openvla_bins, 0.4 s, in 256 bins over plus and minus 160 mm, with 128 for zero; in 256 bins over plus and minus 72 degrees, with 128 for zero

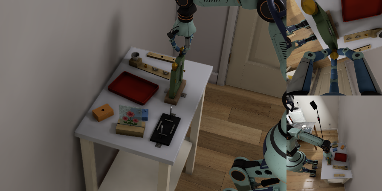R 164 -194 1855, -1 74 68, -30 -65 70, 19, tips 0 -17 146, 15 9 146, -16 8 146. Base. Camera 1315, 1 -74 -68

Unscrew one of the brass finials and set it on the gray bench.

128 128 127 129 66 71 7 128 128 128 128 128 128 128 128 128 128 128 128
